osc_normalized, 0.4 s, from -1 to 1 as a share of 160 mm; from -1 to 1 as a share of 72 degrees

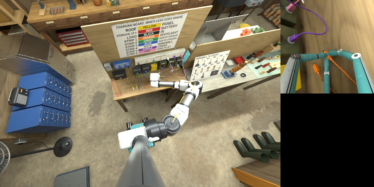R 607 -395 23, 40 -43 -81, -55 59 -59, 5, tips 0 -6 196, 10 3 198, -10 4 198. Base. Camera 38 -23 1049, 36 -9 -93, -24 -97 0

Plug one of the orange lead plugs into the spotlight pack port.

[0.000, -0.005, 0.038, 0.000, 0.000, 0.000, 0.89, 0.000, 0.000, 0.000, -0.012, 0.002, 0.000, 0.007, 0.002, 0.000, 0.000, 0.000, 0.000]
